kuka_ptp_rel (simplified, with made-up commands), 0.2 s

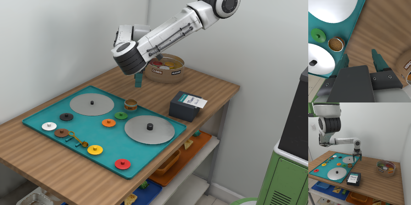R joints -62 58 106 112 -54 -89 -94, 668 -33 106, 0 0 -100, 63 -78 0, 72. Torso joints 563. Base. Camera -203 1237 893, 45 -74 -50, -82 -56 10

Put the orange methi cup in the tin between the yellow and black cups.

PTP_REL {A1 -8.16, A2 2.64, A3 4.18, A4 2.30, A5 -0.38, A6 3.11, A7 4.20}
SET_torso({t1 -1.4})
